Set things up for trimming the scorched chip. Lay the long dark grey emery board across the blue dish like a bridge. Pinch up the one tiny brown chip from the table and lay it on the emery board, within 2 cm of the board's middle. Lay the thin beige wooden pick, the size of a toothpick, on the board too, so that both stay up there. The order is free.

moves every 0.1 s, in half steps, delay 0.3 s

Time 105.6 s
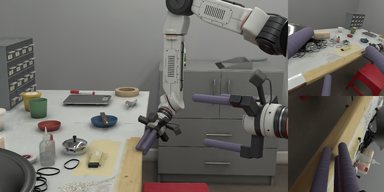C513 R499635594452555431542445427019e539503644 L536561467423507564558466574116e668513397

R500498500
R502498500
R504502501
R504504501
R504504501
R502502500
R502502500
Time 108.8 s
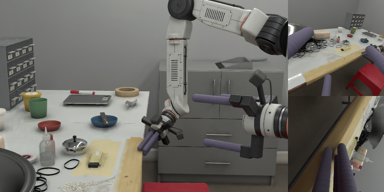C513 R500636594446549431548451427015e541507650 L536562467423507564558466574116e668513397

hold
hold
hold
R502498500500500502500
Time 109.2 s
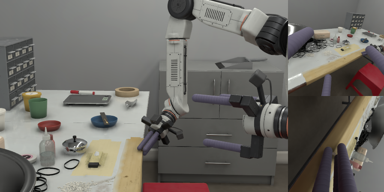C513 R500636594446549431548451427015e541507650 L536561467423507564558466574116e668513397

R502498500501500506500
R502498500500500508500
R502498500499500506500
R502498500499500506500
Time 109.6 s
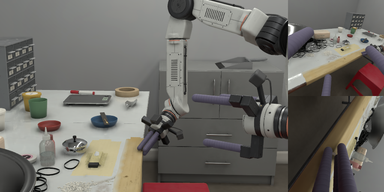C513 R500636594445548432549452427015e542508651 L536562467423507564558466574116e668513397

R504498499500500508500
R504500499502500508500
R502500500501500506500
R502498501
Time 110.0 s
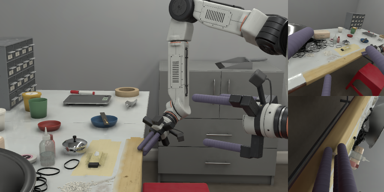C513 R500636594442545432551454427015e543510654 L536562467423507564558466574116e668513397

hold
hold
R502498500
hold
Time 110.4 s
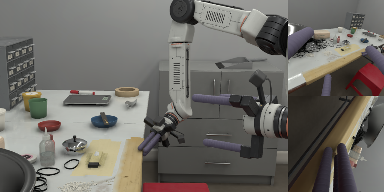C513 R500636594441544432552456427015e544512655 L536562467423507564558466574116e668513397

R502498500
hold
R501498498
hold
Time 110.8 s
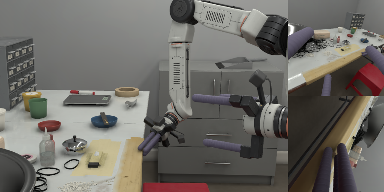C513 R500636594441544432552456427015e544512655 L536562467423507564558466574116e668513397

hold
hold
hold
R501496498499500504500
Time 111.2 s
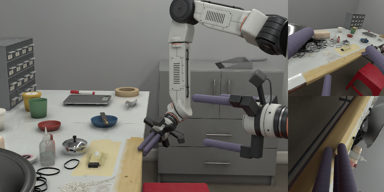C513 R500636594441544432552456427015e544512655 L536562467423507564558466574116e668513397

R503496497499500506500
hold
R502498500
hold
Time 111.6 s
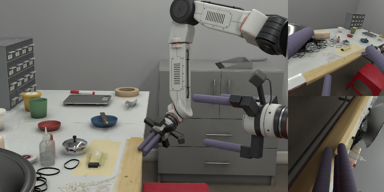C513 R500636593440542432553457427015e544513656 L536562467423507564558466574116e668513397

R502498500500500500497
hold
hold
R502500501
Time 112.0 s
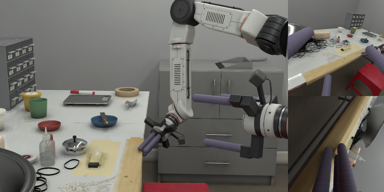C513 R500636593440542432553457427015e544513656 L536562467423507564558466574116e668513397

hold
hold
hold
hold
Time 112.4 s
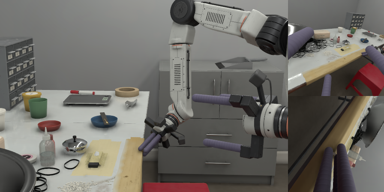C513 R500636593440542432553457427012e545513656 L536562467423507564558466574116e668513397

hold
R502496501
R502490501
R502484500
R502482500
R498478500
R486474503
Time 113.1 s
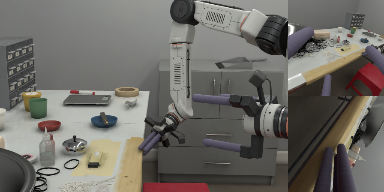C513 R500634594440542432553457427012e544511655 L536562467423507564558466574116e668513397

R477474508e500478490
R469474509
R466474514
R470478513
